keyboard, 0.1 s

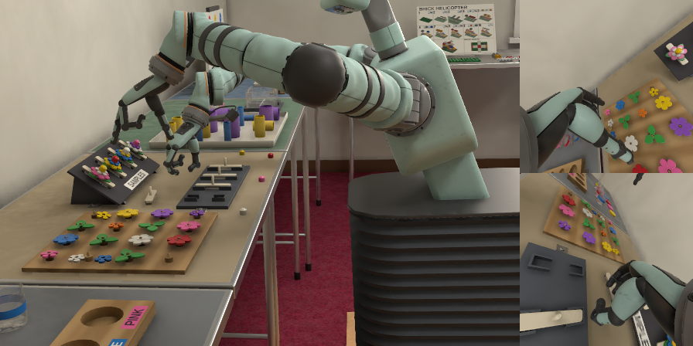R -186 404 1426, -1 100 -2, -72 -2 -69, 15, tips 14 20 90, 14 58 91, 6 36 62. L -223 261 1178, 0 100 0, 98 0 18, 61, tips 13 11 103, 13 -89 104, 5 -36 63. Base. Camera 453, -1 28 96, 100 4 0

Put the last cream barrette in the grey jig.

R> a10 s3 e6
